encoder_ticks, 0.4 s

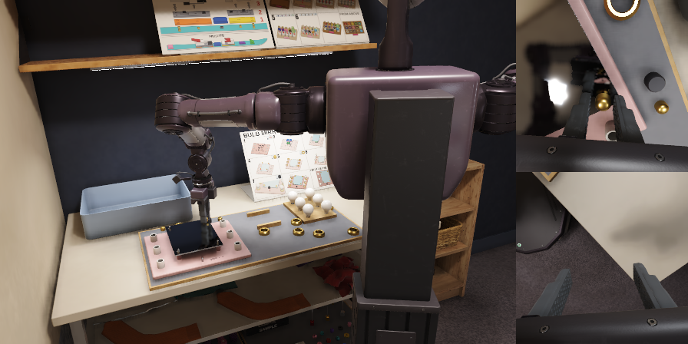R joints 95 38 -110 110 -73 -1 79, 427 -139 921, 0 0 -100, 99 -14 0, 69. L joints 86 89 -113 88 -63 1 -5, 351 549 845, 0 0 -100, 100 -8 0, 25. Torso joints 772. Base. Camera -868 169 1459, 93 14 -34, 14 -99 -4
3135,2477,799,3295,1218,2033,2948,69,3021,3055,763,3051,1336,2057,1996,25,772,0,0,2048

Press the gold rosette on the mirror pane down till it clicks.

3135,2477,799,3294,1218,2034,2948,69,3030,3102,784,3088,1306,2044,1983,25,772,0,0,2048
